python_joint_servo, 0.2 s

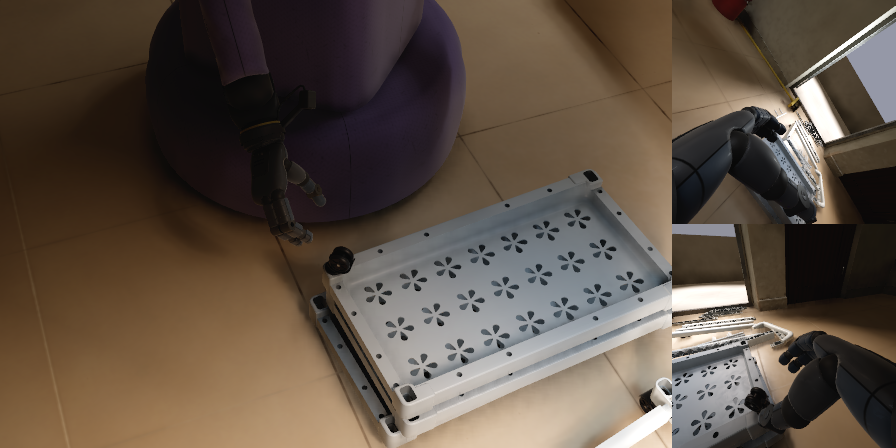R joints -14 7 0 55 57 40 43, 192 -401 217, 65 5 -76, 8 -100 1, 59, tips 17 3 106, 26 78 107, 7 78 107. L joints 25 51 -58 103 -2 14 133, 427 118 454, -10 -99 -8, -91 6 41, 83, tips 17 11 104, 26 -92 107, 7 -92 107. Torso joints 36. Camera 566 -1206 1236, -25 60 -76, 91 41 2
right.servo_j([-0.248, 0.114, 0.005, 0.954, 0.997, 0.701, 0.755])
right.gripper.move(0.059)
right.move_thumb(0.017, 0.003, 0.106)
right.move_index(0.026, 0.078, 0.107)
right.move_middle(0.007, 0.078, 0.107)
left.servo_j([0.433, 0.889, -1.010, 1.796, -0.031, 0.240, 2.329])
left.gripper.move(0.083)
left.move_thumb(0.017, 0.011, 0.104)
left.move_index(0.026, -0.092, 0.107)
left.move_middle(0.007, -0.092, 0.107)
torso.move(0.036)

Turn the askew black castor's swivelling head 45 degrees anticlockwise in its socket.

right.servo_j([-0.248, 0.112, 0.008, 0.955, 0.997, 0.702, 0.750])
right.gripper.move(0.060)
right.move_index(0.026, 0.077, 0.107)
right.move_middle(0.007, 0.077, 0.107)
